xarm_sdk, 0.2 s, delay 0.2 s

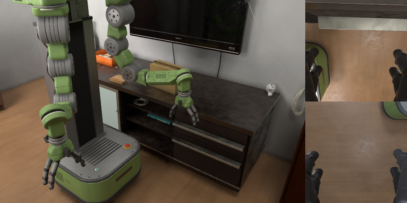R 318 -415 545, 0 0 -100, 0 100 0, 126, tips 18 -74 147, 18 74 147, -18 74 147, -18 -74 147. L 447 270 498, 1 11 -99, 100 0 1, 126, tips 19 73 147, 18 -74 146, -18 -73 146, -18 73 146. Base. Camera 1052 -841 1271, -52 71 -47, 80 59 0
right.set_servo_cartesian([318.4, -415.3, 544.6, 179.9, -0.1, 180.0])
right.set_gripper_position(850)
right.move_thumb(18.4, -73.8, 146.7)
right.move_index(18.4, 73.7, 146.7)
right.move_middle(-18.4, 73.7, 146.7)
right.move_ring(-18.4, -73.7, 146.7)
left.set_servo_cartesian([446.7, 269.6, 497.5, 179.3, -6.1, 90.3])
left.set_gripper_position(850)
left.move_thumb(18.8, 73.2, 146.8)
left.move_index(18.4, -73.6, 146.2)
left.move_middle(-18.4, -73.3, 146.4)
left.move_ring(-18.4, 73.0, 146.3)
base.move(0.0, 0.0, 0.0)

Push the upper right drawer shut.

right.set_servo_cartesian([318.5, -415.0, 544.8, 179.9, -0.1, 180.0])
left.set_servo_cartesian([447.8, 244.5, 542.2, 179.7, -0.3, 90.3])
left.move_thumb(18.6, 74.3, 146.7)
left.move_index(18.4, -73.9, 146.3)
left.move_middle(-18.4, -73.8, 146.4)
left.move_ring(-18.4, 73.7, 146.2)
